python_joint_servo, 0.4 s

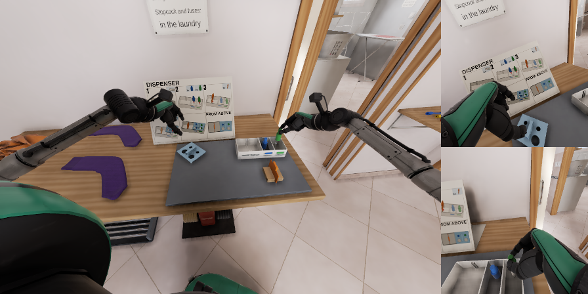R joints 72 23 -64 58 85 -42 29, 686 -20 115, -6 66 -75, 100 10 0, 3, tips 15 33 124, 16 58 125, 7 45 64, -10 43 57, -21 42 52. L joints -9 72 19 127 48 -59 64, 496 345 184, 33 -24 -91, -89 -39 -22, 39, tips 15 -9 124, 15 -84 126, 6 -44 74, -10 -40 66, -22 -39 60. Torso joints 286. Base. Head 21 38. Camera 117 31 488, 69 28 -67, 36 -93 -3
right.servo_j([1.260, 0.398, -1.121, 1.008, 1.477, -0.733, 0.514])
right.gripper.move(0.003)
right.move_thumb(0.015, 0.033, 0.124)
right.move_index(0.016, 0.058, 0.125)
right.move_middle(0.007, 0.045, 0.064)
right.move_ring(-0.010, 0.043, 0.057)
right.move_little(-0.021, 0.042, 0.052)
left.servo_j([-0.161, 1.262, 0.328, 2.211, 0.830, -1.025, 1.116])
left.gripper.move(0.039)
left.move_thumb(0.015, -0.009, 0.124)
left.move_index(0.015, -0.084, 0.126)
left.move_middle(0.006, -0.044, 0.074)
left.move_ring(-0.010, -0.040, 0.066)
left.move_little(-0.022, -0.039, 0.060)
torso.move(0.286)
base.move(0.000, 0.000, 0.000)
head.move(0.365, 0.658)

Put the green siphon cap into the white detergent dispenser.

right.servo_j([1.240, 0.402, -1.117, 1.019, 1.477, -0.712, 0.509])
right.gripper.move(0.000)
right.move_thumb(0.016, 0.041, 0.122)
right.move_index(0.017, 0.051, 0.123)
right.move_middle(0.006, 0.045, 0.064)
right.move_little(-0.022, 0.041, 0.051)
left.move_thumb(0.015, -0.010, 0.124)
left.move_index(0.015, -0.083, 0.126)
left.move_little(-0.021, -0.039, 0.060)
